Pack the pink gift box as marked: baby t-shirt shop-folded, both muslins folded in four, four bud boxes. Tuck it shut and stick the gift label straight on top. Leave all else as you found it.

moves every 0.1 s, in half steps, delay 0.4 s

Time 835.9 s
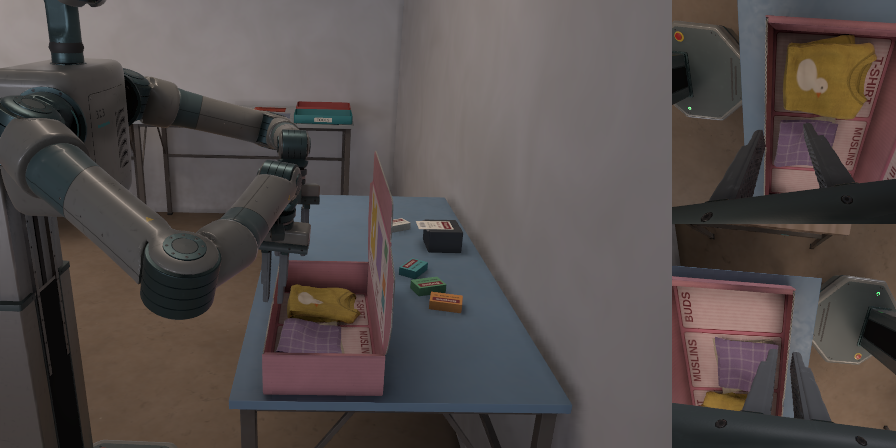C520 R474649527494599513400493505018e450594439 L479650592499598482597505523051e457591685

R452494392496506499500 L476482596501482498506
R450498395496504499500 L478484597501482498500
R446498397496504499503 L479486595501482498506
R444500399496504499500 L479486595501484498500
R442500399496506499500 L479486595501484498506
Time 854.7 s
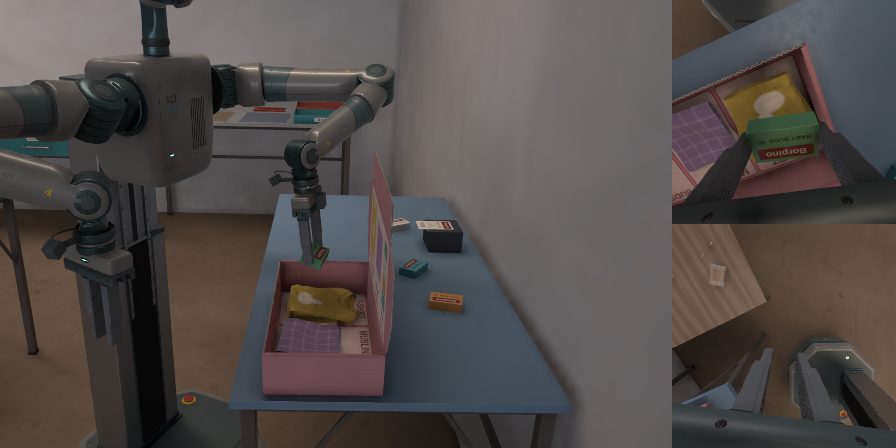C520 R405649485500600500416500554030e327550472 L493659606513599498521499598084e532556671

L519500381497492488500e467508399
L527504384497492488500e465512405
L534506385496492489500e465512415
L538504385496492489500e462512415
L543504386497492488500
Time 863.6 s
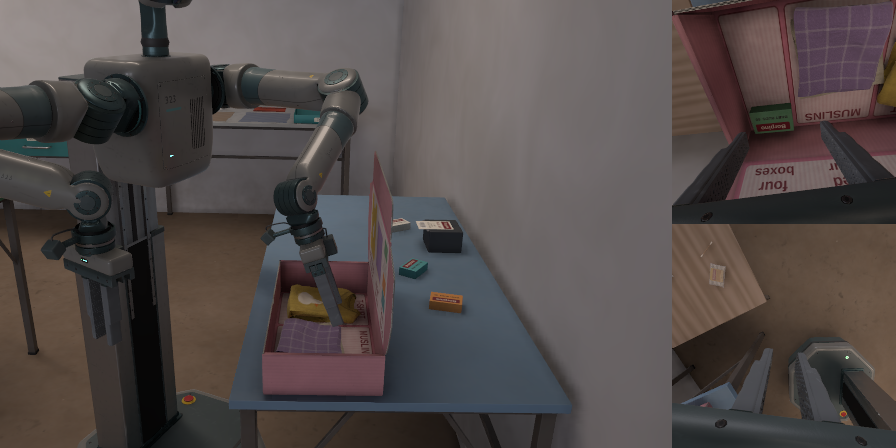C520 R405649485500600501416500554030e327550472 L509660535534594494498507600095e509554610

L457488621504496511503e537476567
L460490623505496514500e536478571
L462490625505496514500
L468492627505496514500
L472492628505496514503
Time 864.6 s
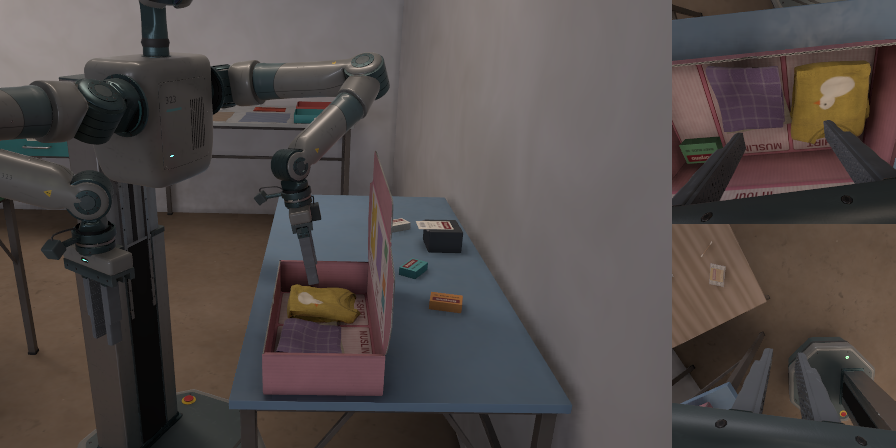C520 R405649485500600501416500554030e327550472 L494656580519598499493503600104e524547637

L505502628499486512500
L506502626499486512500e511528655
L506502626499486512500e502534664
L507504625500488510500e494530668
L509504626500488510500e479536674
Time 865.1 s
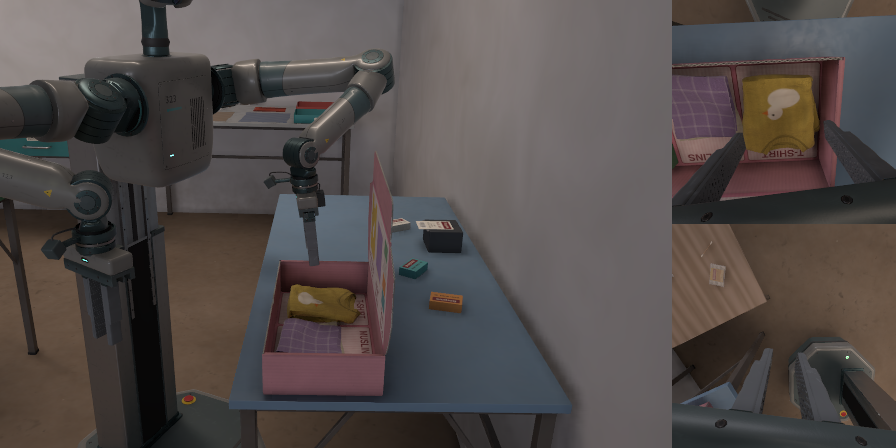C520 R405649485500600501416500554030e327550472 L493656606511599501487501599104e530546661

L509504626500486510500e466536678
L512502625499486512500
L514500622498482509500e436532678
L520500622499478507500e425526669
L535500615500470503500e419518650
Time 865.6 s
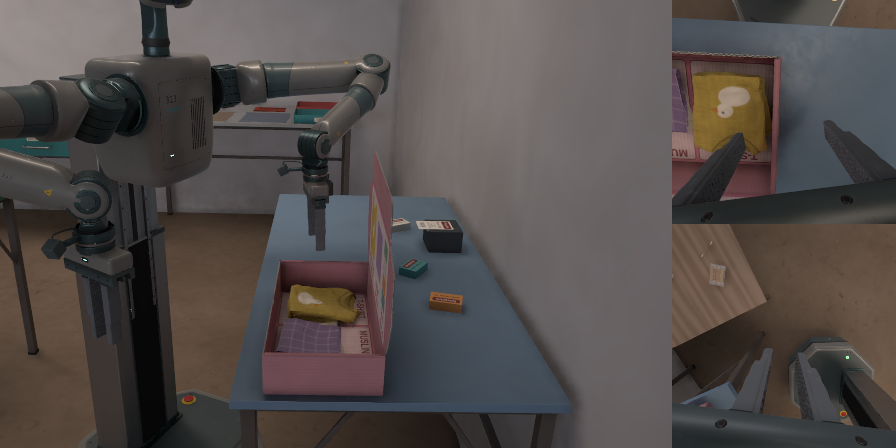C520 R405649485500600501416500554030e327550472 L495657631503600500478501598104e530551695

L551500610503464500500
L566500601502462497500e420510613
L575500596502460497500e422520601
L580500592502460497500e427516585
L581500591502460497500
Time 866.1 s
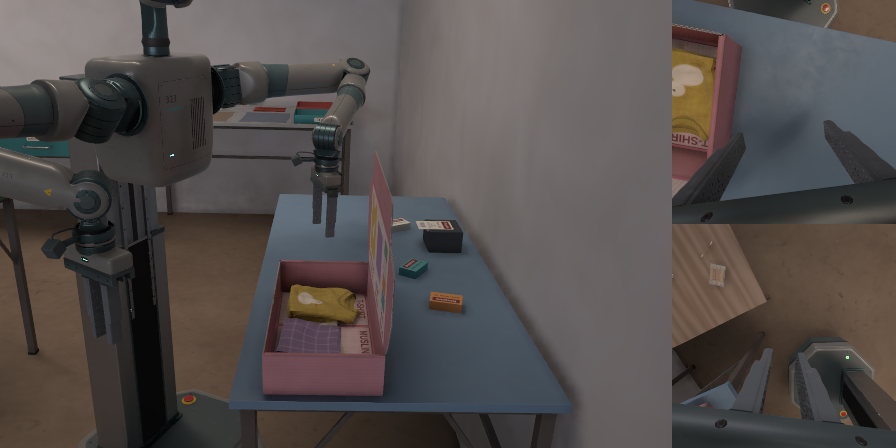C520 R405649486500600501416500554030e327550472 L499657656498600499463500593104e516557731

L575498586502460497500
L567498583504460495500
L560498577505460496500
L552498573505460496500
L547498570507460498500
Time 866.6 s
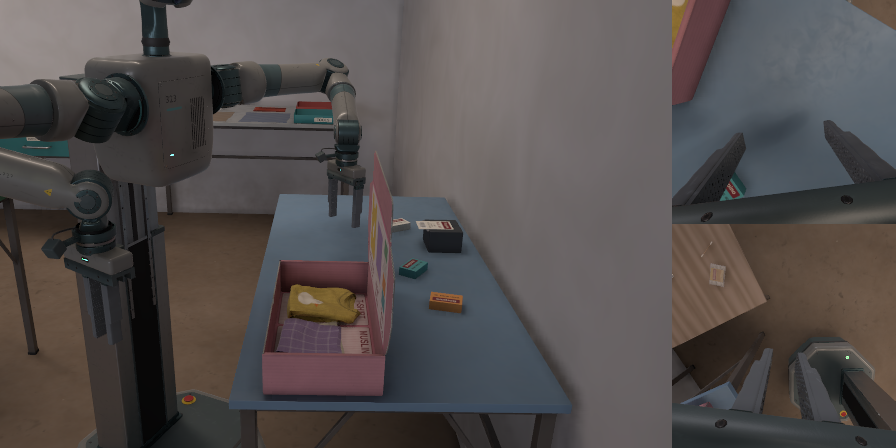C520 R405648486500600500416500554030e327550471 L515658675499600499438500579104e500560752

L544500567507460498500
L542500563505460496500
L539500561505460496500
L537500559505460496500
L536500561507460498500
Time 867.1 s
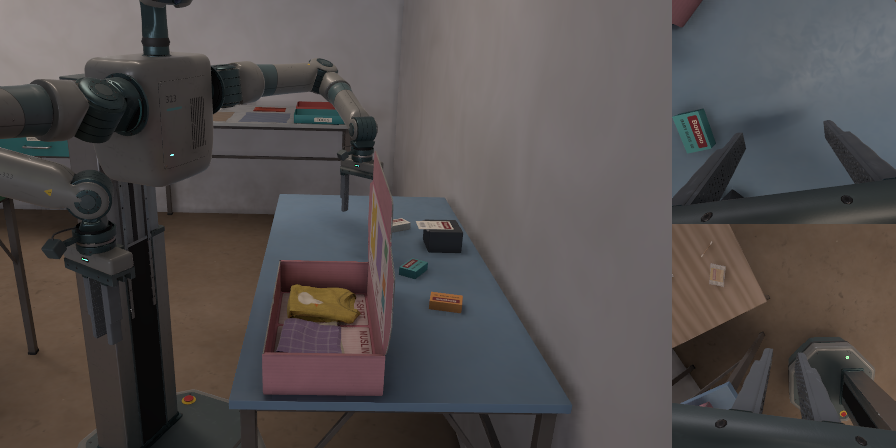C520 R405648486500600500416500554030e327550471 L527657691500600503419499558104e491561760

L538500562507460498500
L539500561507460498500
L541502562505460496500e498496503
L539502563505460496500e500496503
L540502569506460495500e500496503
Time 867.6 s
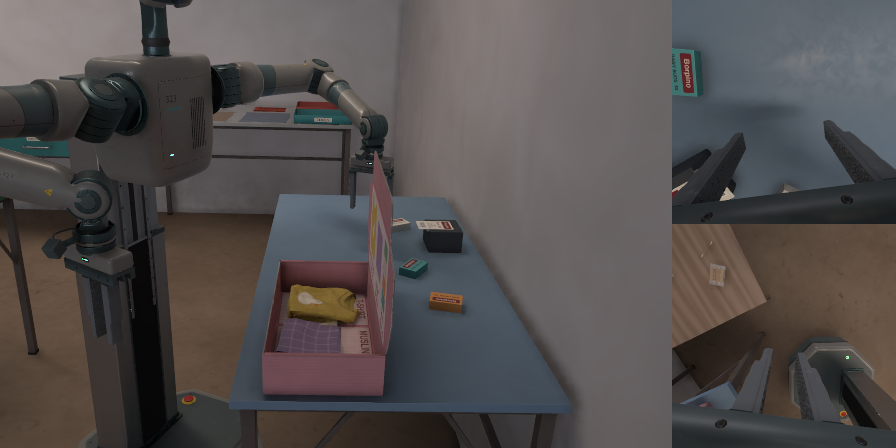C520 R405648486500600500416500554030e327550471 L535658703501600507405498532104e488562763

L542502573508460496500
L546506578508460499500
L548512582510460500500
L549522586510460503500
L551532590512460501500
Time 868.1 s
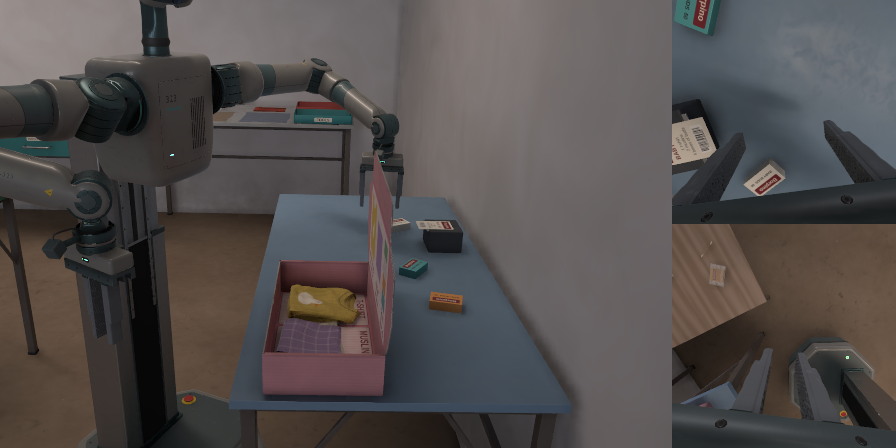C520 R405649486500600500416500554030e327550471 L544659716500599511400499504104e486561764

L551540595512462501500
L551546595512462501500e543508465
L549544591510466500500
L544540580510470500500
L533530561507478501500
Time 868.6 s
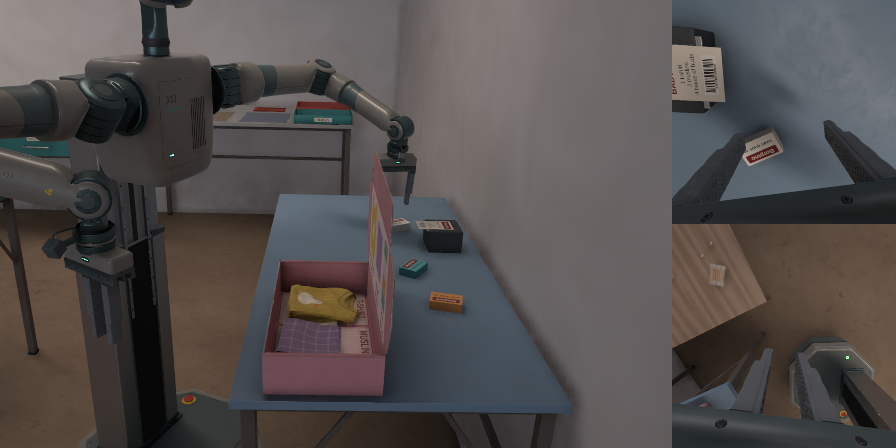C520 R405648486500600500416500554030e327550471 L554663734494598517403499475104e490562761

L521520542506484499500
L510510523
hold
hold
hold
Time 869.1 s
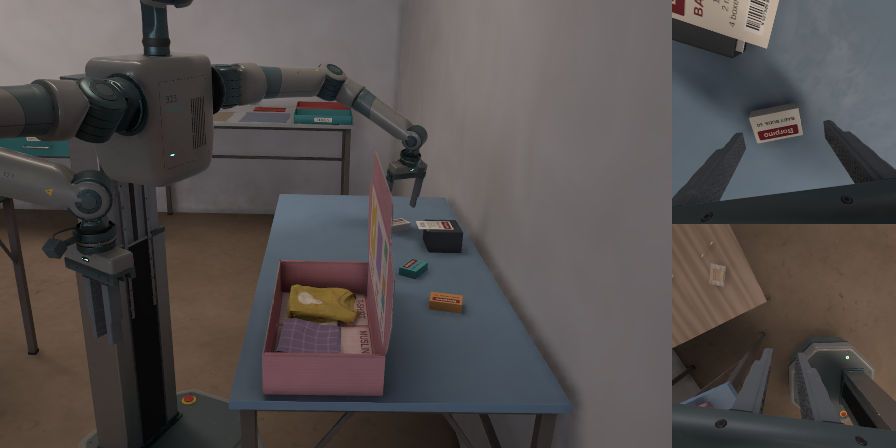C520 R406648486500600500416500554030e327550471 L564672750488597521411499454104e498565754

hold
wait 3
L498496499
hold
hold
L498498499
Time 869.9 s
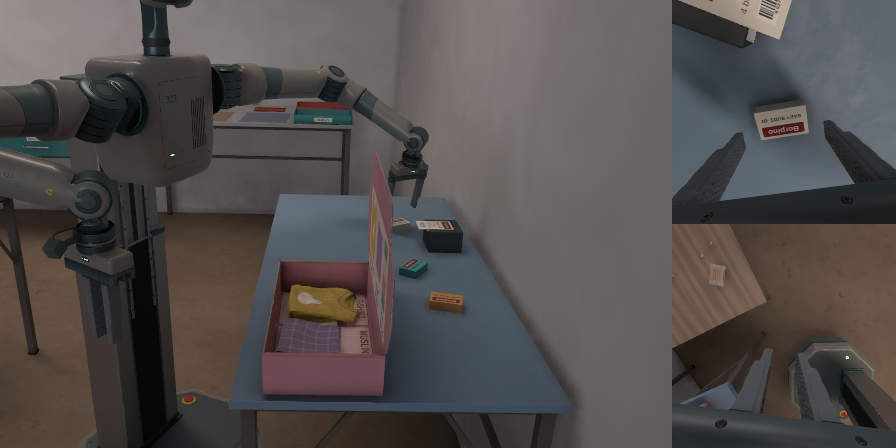C520 R405648486500600500416500554030e327550471 L565673752488597521412500452104e499566753

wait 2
L497502500
L498508503502500501500
L498520506503498502500
L498530509505498504500
L497540513506498502500
L496546515508498503497
L495550516
L495552516506498502500e525524468
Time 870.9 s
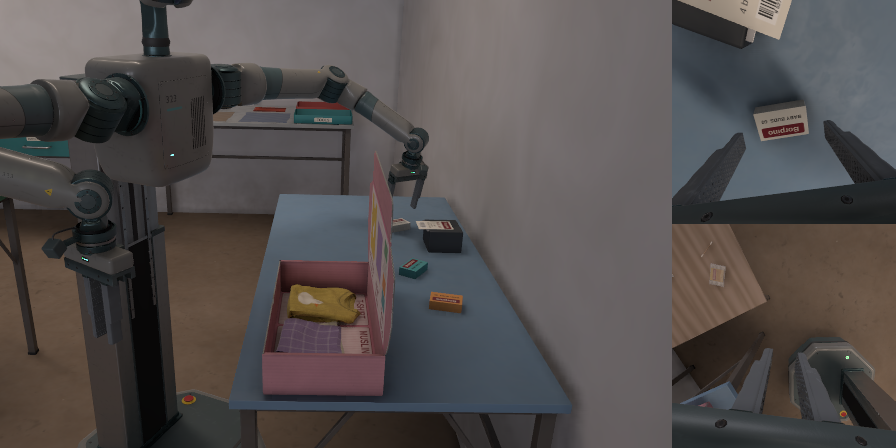C520 R405648486500600500416500554030e327550471 L565674752488597522412500452104e500566752

L493548515e520526475
L495542514e513522480
L494530511
L495520506
L495510504
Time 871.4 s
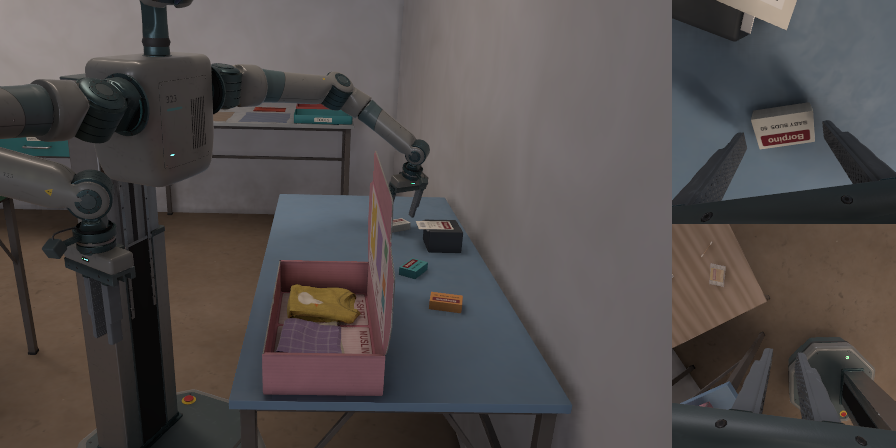C520 R406648486500600500416500554030e327550472 L564684755485595526413500450101e504571747

hold
hold
hold
L497498500500500500497
L497498500500500500496
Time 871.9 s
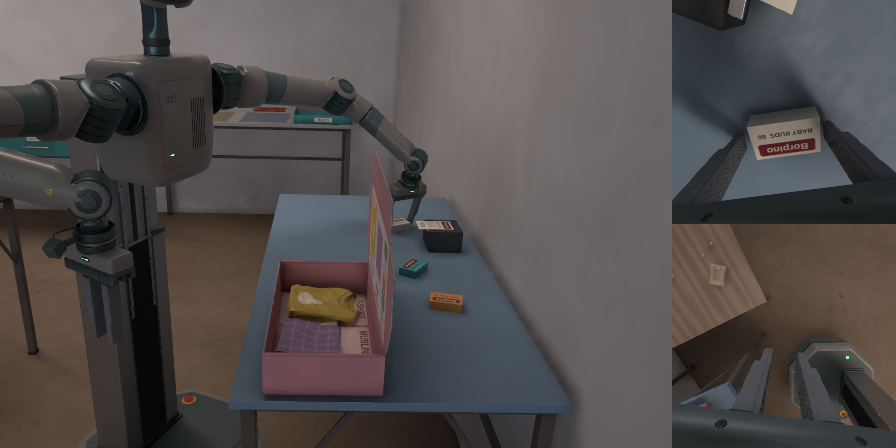C520 R405648486500600500416500554030e327550472 L563690757485595527413500450101e506575744

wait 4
L500498500500500500497
hold
L498498499500500500497
L497498500
L497498500500500500497
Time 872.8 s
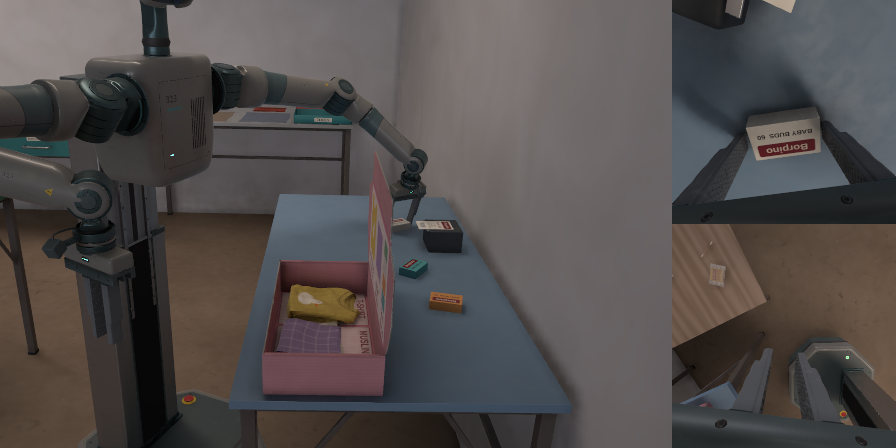C520 R405648486500600500416500554030e327550472 L563691757485595527413500450094e506575744

hold
L499498502500500500497
hold
L498498499500500500497
hold
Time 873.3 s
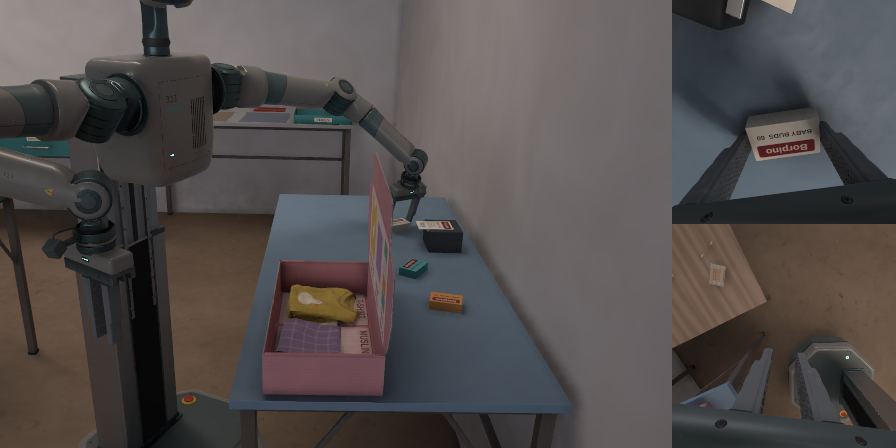C520 R406648486500600500416500554030e327550472 L563691757484595527413500450088e506575744

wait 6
L499488502
L500474503
L500450503498502499500
L497428498498504499500
L488410483495510496500
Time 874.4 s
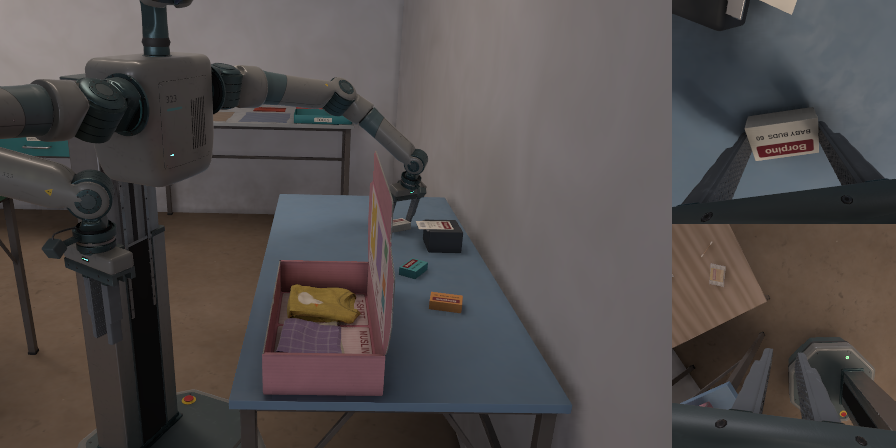C520 R405648486500600500416500554030e327550472 L563691757484595527413500450084e506575744

L476404466492516497500
L465412447488524496500
L459424433488530496500
L456442426487534497500
L457454421488536499500
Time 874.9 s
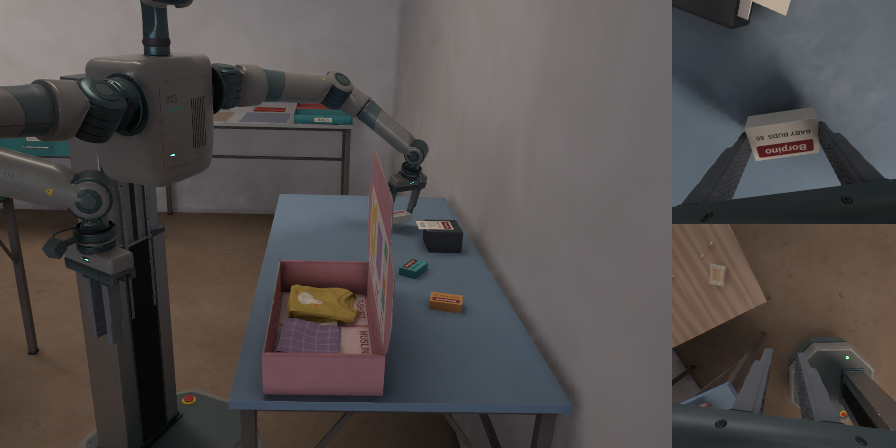C520 R406648486500600500416500554030e327550472 L563681757486595526412500452084e502569749

L458464420490536500500
L455470417490538500500e477490520
L457474416488538499500e481490518
L455478414487538500500
L455484414487538500500
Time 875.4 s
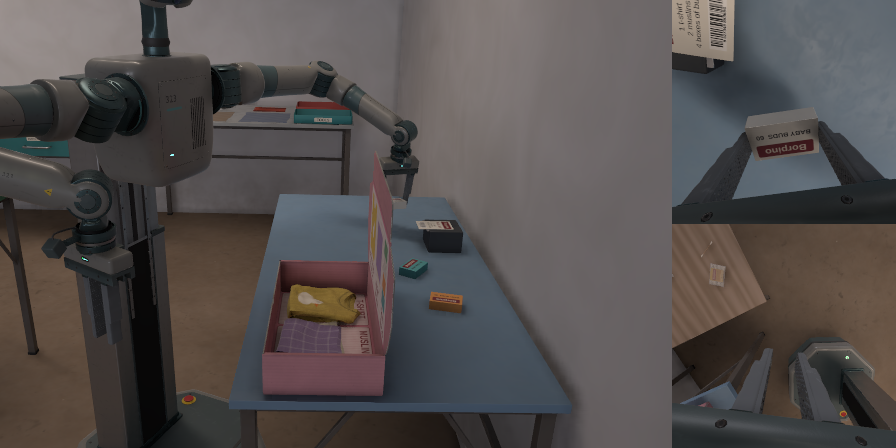C520 R405648486500600500416500554030e327550471 L556666744494598521404500471084e490563761

L455486417490538500500
L457490421492538501500
L459492425492540501500
L460494431493540502500
L460494434493540502500
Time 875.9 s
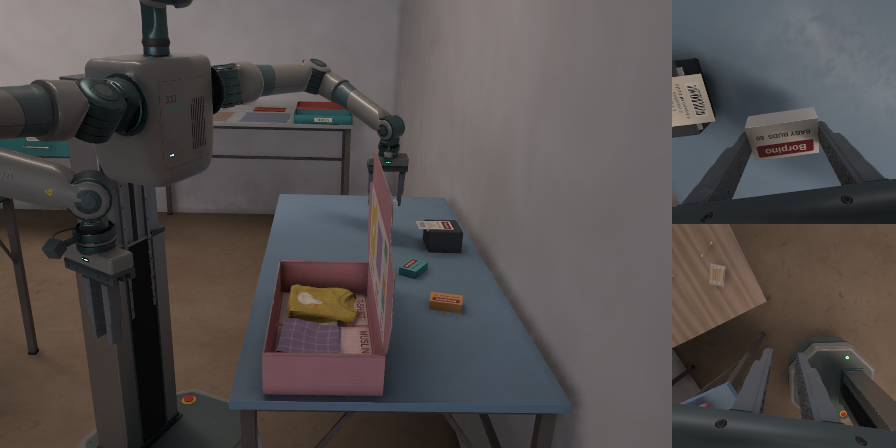C520 R405648486500600500416500554030e327550471 L547661726499599514400500498084e485562764

L461496437495540504500
L462496438495540504500
L464496439495540504500
L464496439495540504500e523494487
L461496439495540504500e523492483
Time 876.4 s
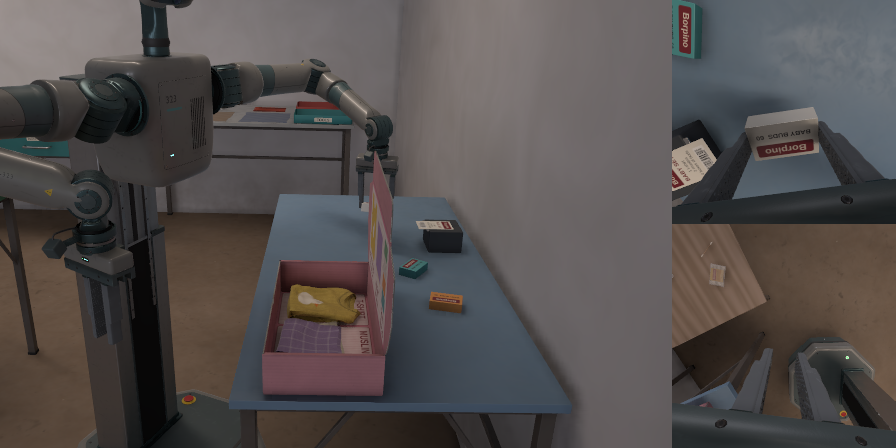C520 R405648486500600500416500554030e327550471 L539660711502600509404500527084e485562764

L461496439495538504500
L459496438495538504500
L459496435495540504500
L456498433495540504500
L451498429495540504500
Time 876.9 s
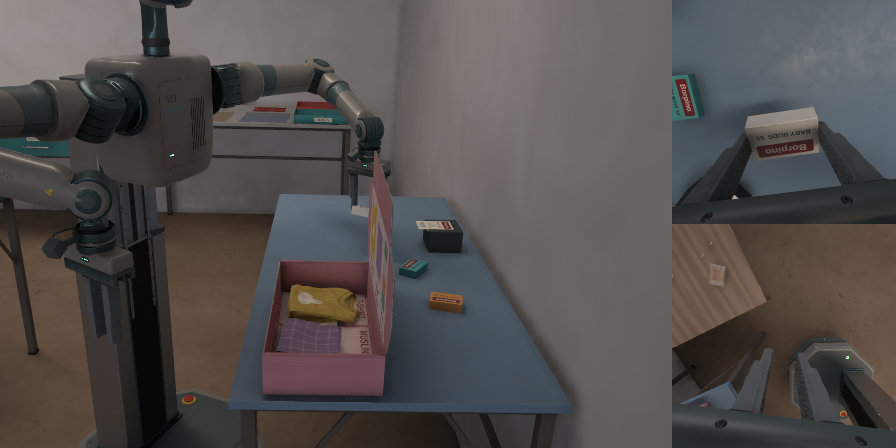C520 R405648486500600500416500554030e327550471 L532659698502600505415499553084e489561762

L446498423495540504500e545496462
L440498418495540504500e552494452
L433498410498538503500e562494437
L428498406498536503500e568498426
L422498404498536503500e571500418
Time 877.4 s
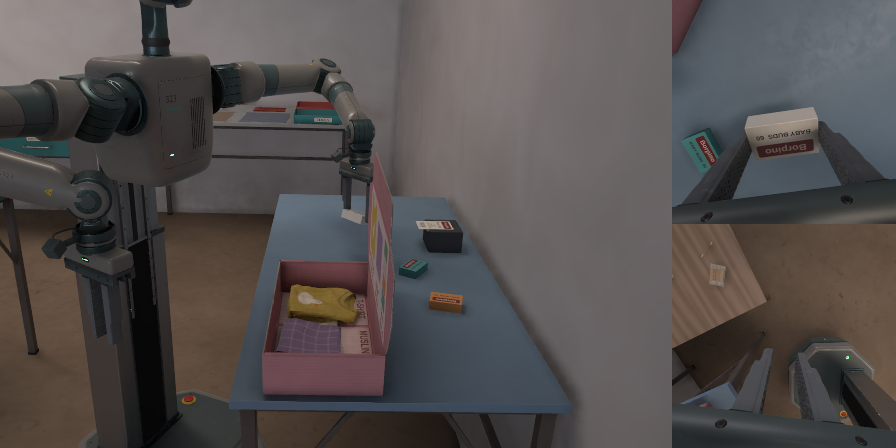C520 R405648486500600500416500554030e327550471 L524659684501600502434499575084e495561757

L421498406498534503500e570502413
L425498414498530503500e567504410
L434498426498526503500
L450498444498520503500
L464500462498514503500
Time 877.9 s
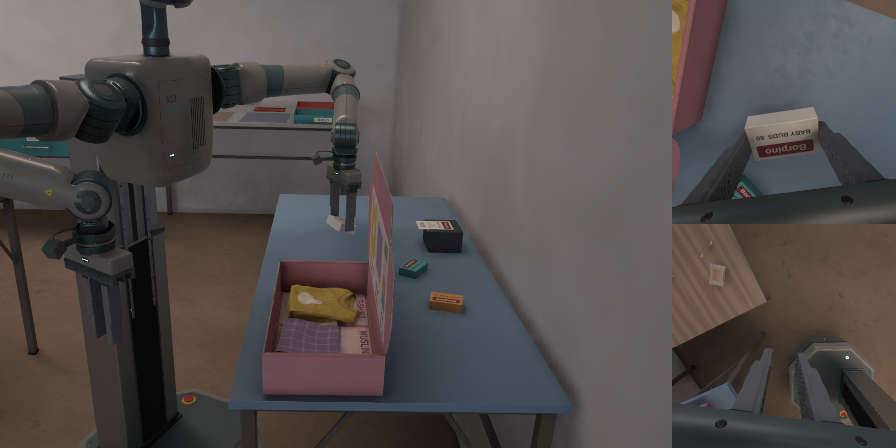C520 R405649486500600500416500554030e327550471 L510659666499600500456500590084e507560745

L480500480
hold
L496498499
hold
hold
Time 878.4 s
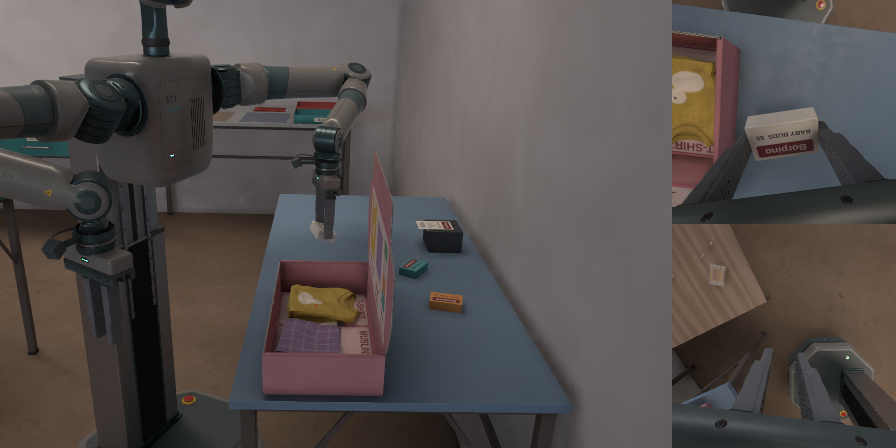C520 R405649485500600500416500554030e327550472 L498659651497600499473500596084e518561729

hold
hold
L500500503
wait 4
Le508476483
Le511456476
Le515438464
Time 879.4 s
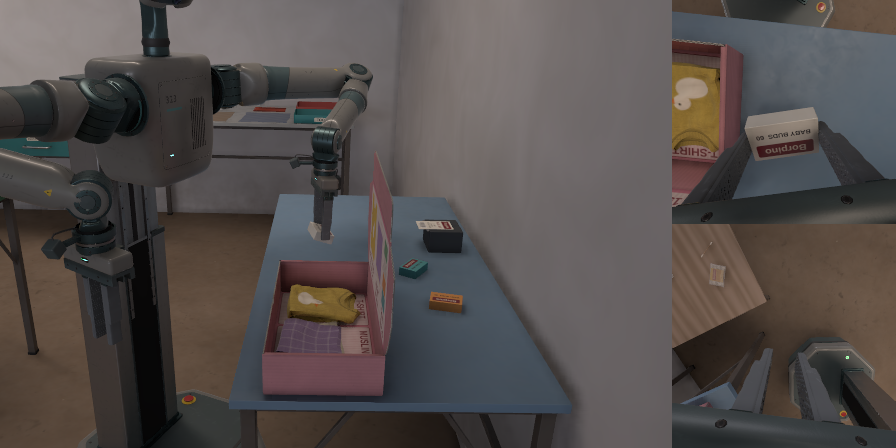C520 R405649485500600500416500554030e327550472 L497659650496600499474500597084e518561728

Le517424455
Le514430455
Le514426450
Le512428446
Le509438449
hold
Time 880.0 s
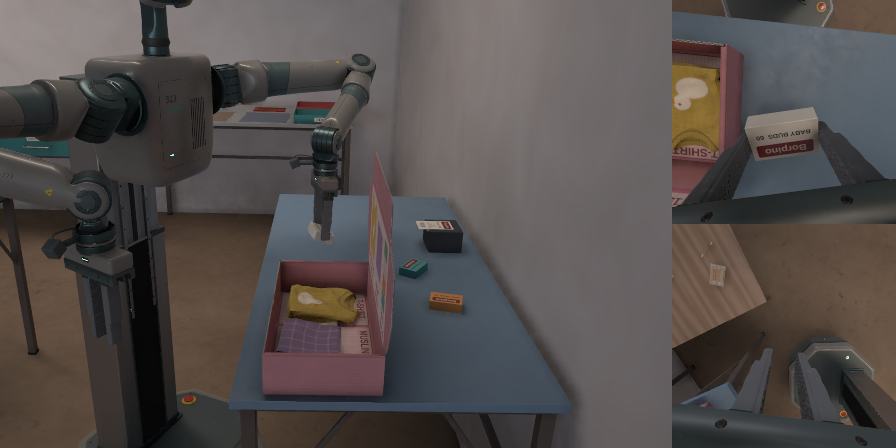C520 R405649485500600500416500554030e327550472 L497659650497600499474500597084e520554723

hold
hold
hold
L498498493501502498500
L495498481e510514477
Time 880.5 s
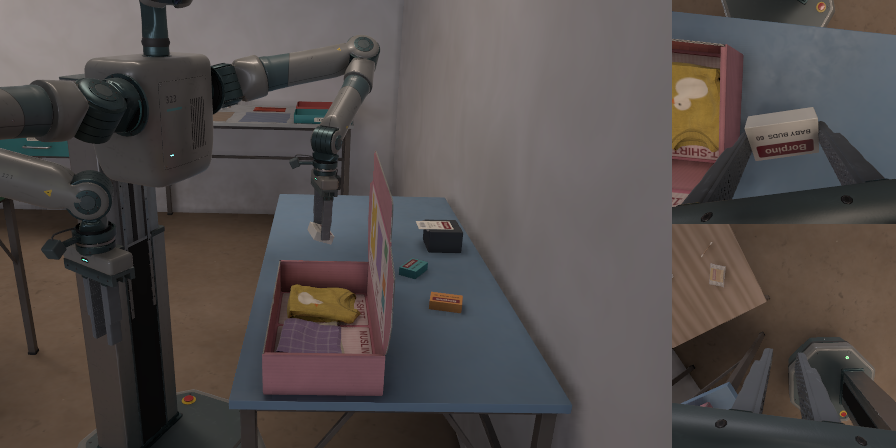C520 R405649485500600501416500554030e327550472 L497659650497600499474500597084e523541714

L492498455501506496500e519534459
L490500431501508493500e527554445
L487500409502510491500e533576425
L485500395500512490500e533582409
L483498385500512490500e528568382
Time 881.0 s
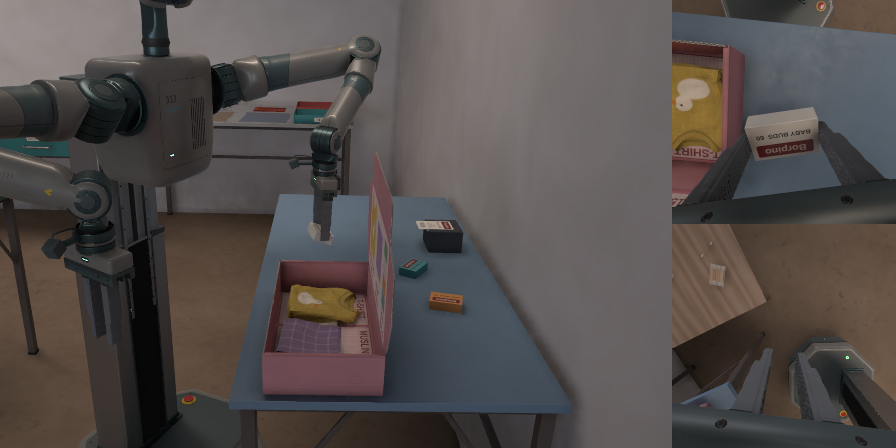C520 R405649486500600500416500554030e327550472 L497659648497600499475500597084e523540712

L483498381499512489500e523538366
L482498380500514487500
L483498381500514487500
L483498381501514488500
L483498381500512490500e489504357
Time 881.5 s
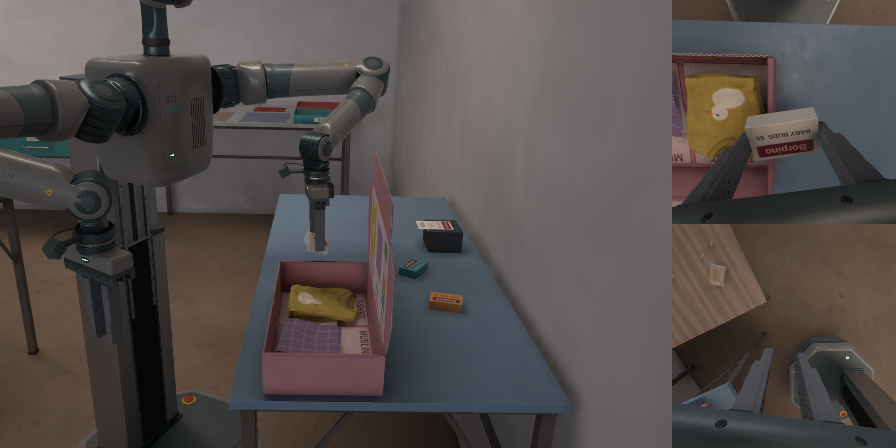C520 R405649485500600500416500554030e327550472 L495659628503600501482500598084e530553696

L486498381497510490500e483500368
L489500380495506491500
L496500378493504489500
L502502377491502488500
L508502379491502488500e473512408
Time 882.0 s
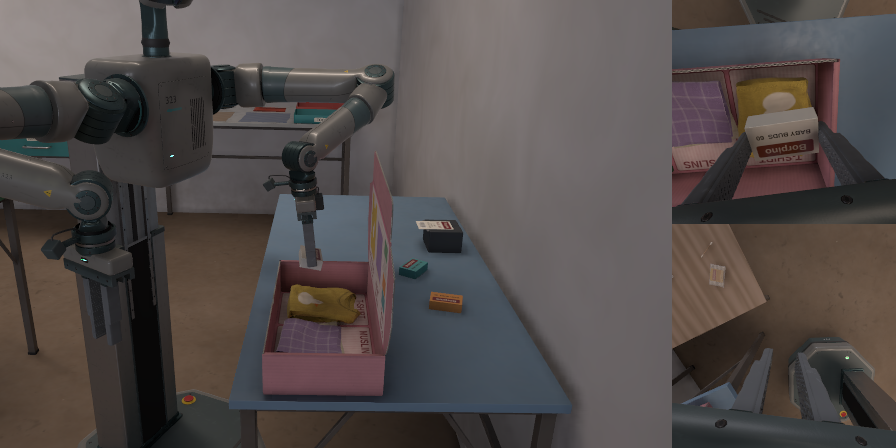C520 R405649485500600500416500554030e327550472 L492659603512599502492499600084e531556665

L515504380490502490500e469512413
L522504380492504491500e467510416
L526506381492504491500e466512420
L529506381492502491500
L532506383490502490500
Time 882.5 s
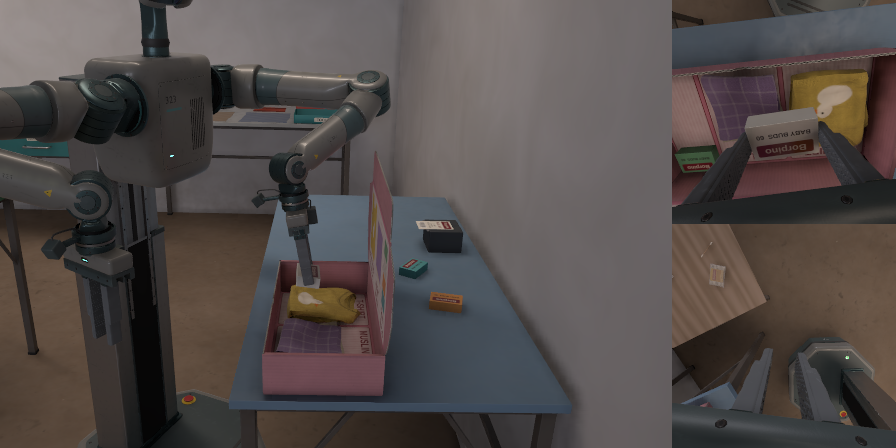C520 R405649485500600500416500554030e327550472 L492660577519598497494504600084e526558642

L535506383490502490500
L537506387491502488500
L538506395493502489500e459520435
L534506407493502492500e461518442
L528506431495502494500
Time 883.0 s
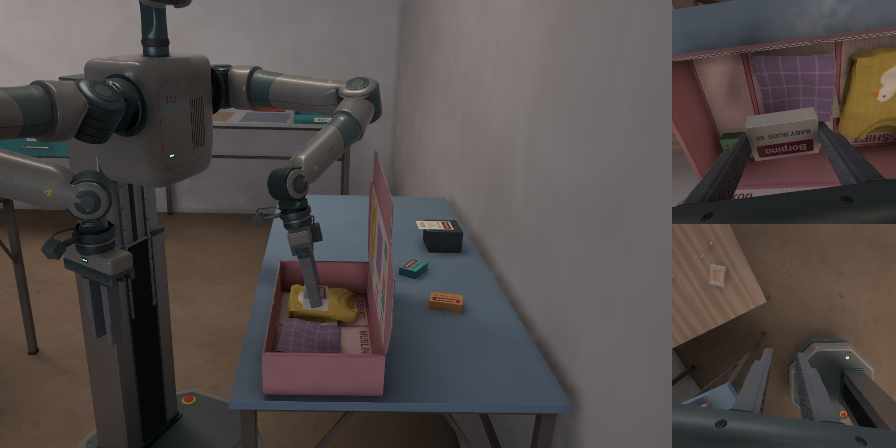C520 R405649485500600500416500554030e327550472 L498661552525597492496509600084e520560626

L520502452
hold
L505498491497500498500
hold
hold
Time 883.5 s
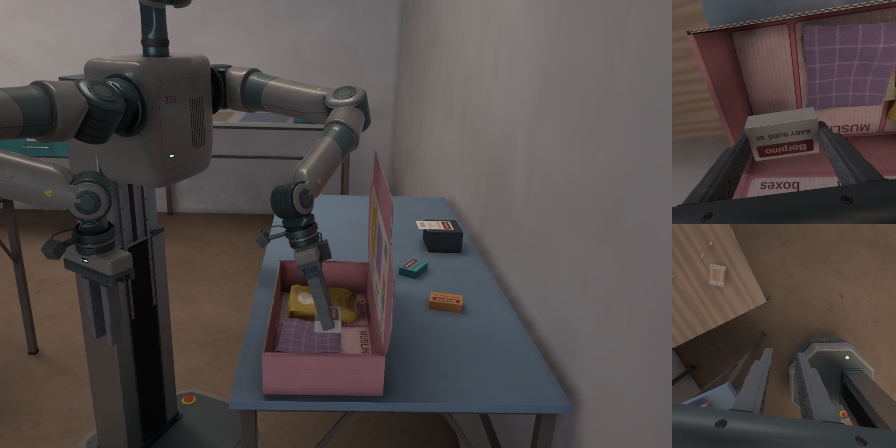C520 R405649485500600501416500554030e327550472 L505663532530595489498513599084e512564614

hold
L498502503
L496506502
L493516502
L492524501
L492534501
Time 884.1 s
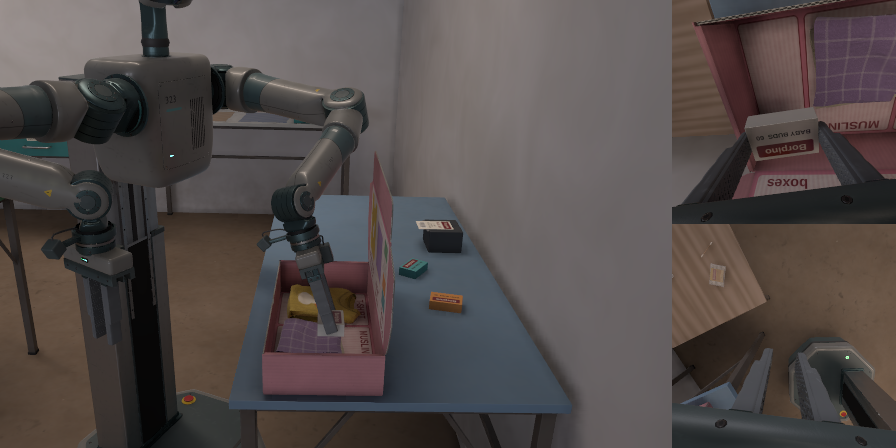C520 R405649485500600501416500554030e327550472 L506663530531594487498514599084e511565612

L493538499
L494542498
L494544498e485532486
L497544498e484532485
L504542495e484532485
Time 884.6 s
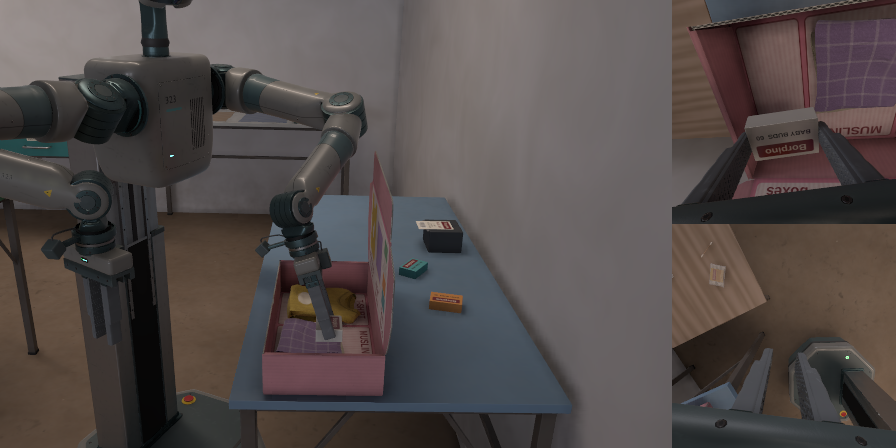C520 R405649485500600501416500554030e327550472 L505667529531594487498514599084e510568611

L512542494e486534492
L518540493
L516540495
L512540494
L508538496
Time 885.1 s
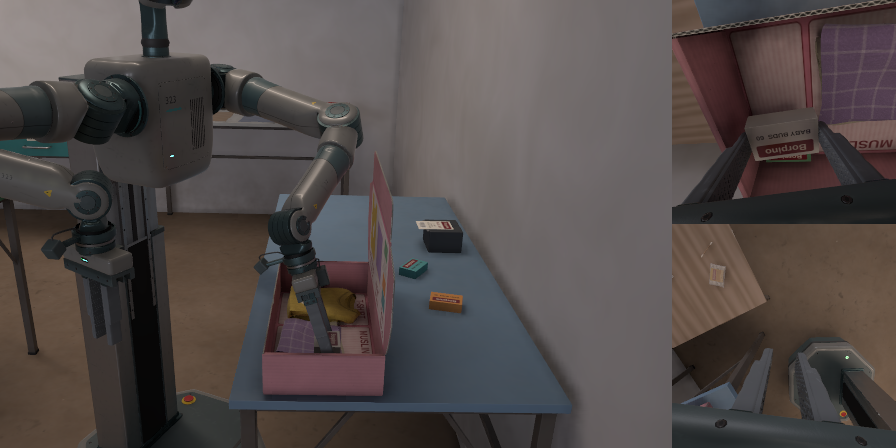C520 R405649485500600500416500554030e327550472 L504677528531594487498514599084e507575609

L505534496e487540497
L507524498e490538503
L507514501e493534502
L506504502e496522505
hold
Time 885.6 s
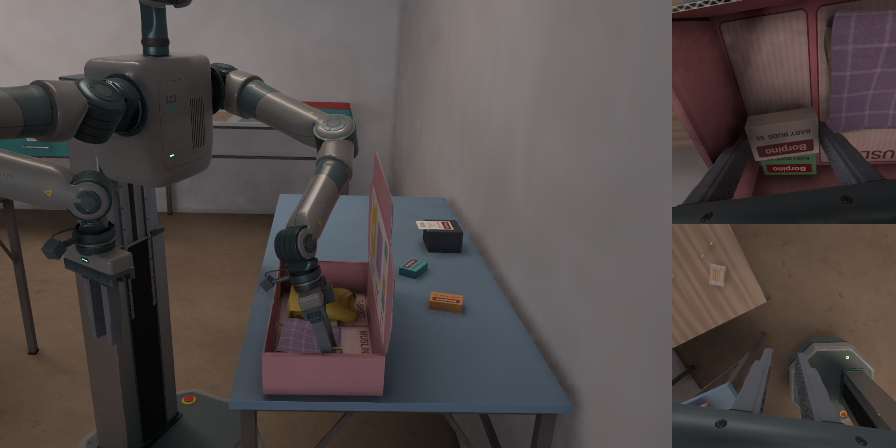C520 R405649485500600500416500554030e327550471 L507686527531594488498514599084e505582608

hold
hold
L499498502
hold
hold
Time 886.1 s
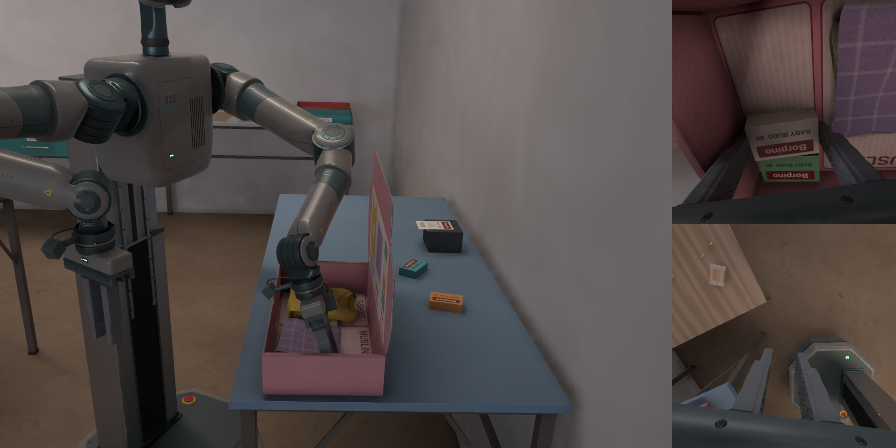C520 R405649485500600500416500554030e327550471 L508689526531594487498514599084e504587609

hold
L499498502500500500507
hold
hold
hold
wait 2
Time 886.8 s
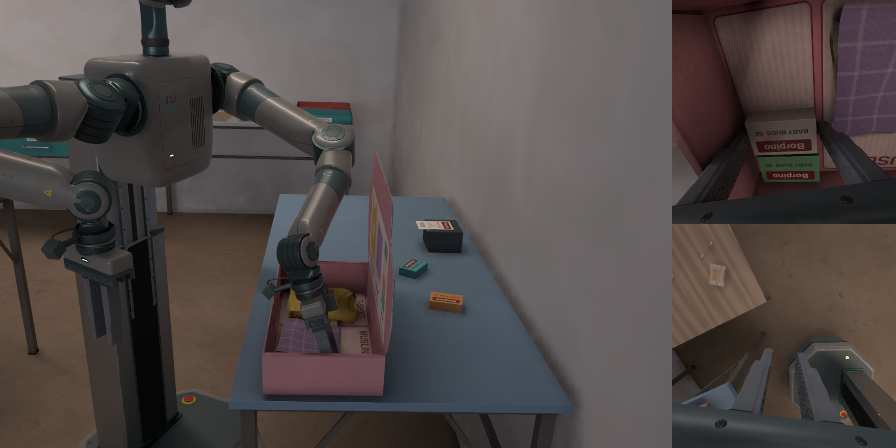C520 R405649485500600501416500554030e327550471 L508689526531594488498514599091e504587609

L499496504
hold
hold
L499496504
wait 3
L498494503
L496488505
L492474507
L485458509
L480444512
